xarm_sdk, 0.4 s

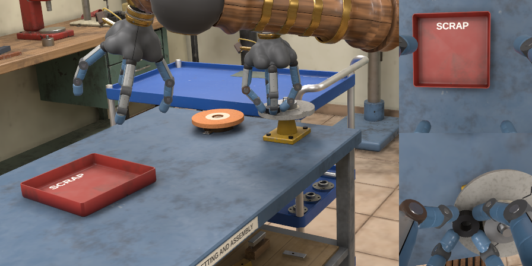R 647 134 101, 0 0 -100, -58 -81 0, 33, tips 0 -26 179, 27 -1 178, -1 27 178, -26 0 178. L 651 561 216, 31 17 -93, 84 -51 19, 169, tips 0 95 179, 95 0 179, 0 -94 179, -95 0 179. Camera -636 1204 585, 80 -52 -31, -57 -82 -8
right.set_servo_cartesian([647.4, 134.0, 100.9, -179.9, -0.1, -35.7])
right.set_gripper_position(144)
right.move_thumb(0.0, -26.0, 178.6)
right.move_index(27.1, -0.7, 178.1)
right.move_middle(-0.6, 26.6, 178.2)
right.move_ring(-25.7, -0.4, 177.9)
left.set_servo_cartesian([650.7, 561.1, 216.1, 168.8, -17.8, 62.1])
left.set_gripper_position(737)
left.move_thumb(0.0, 94.9, 179.1)
left.move_index(95.0, 0.0, 179.0)
left.move_middle(0.0, -94.1, 178.7)
left.move_ring(-94.9, 0.0, 179.1)

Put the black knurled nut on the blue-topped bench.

right.set_servo_cartesian([634.0, 171.1, 111.4, -180.1, 0.0, -36.5])
right.set_gripper_position(79)
right.move_thumb(0.0, -19.4, 175.4)
right.move_index(19.5, 0.5, 175.1)
right.move_middle(0.4, 18.7, 174.8)
right.move_ring(-18.5, -0.3, 174.6)
left.set_servo_cartesian([651.0, 560.8, 216.2, 168.8, -17.8, 62.1])
left.move_thumb(0.0, 94.6, 178.4)
left.move_index(95.3, 0.0, 178.6)
left.move_middle(0.0, -94.5, 178.6)
left.move_ring(-95.2, 0.0, 178.6)
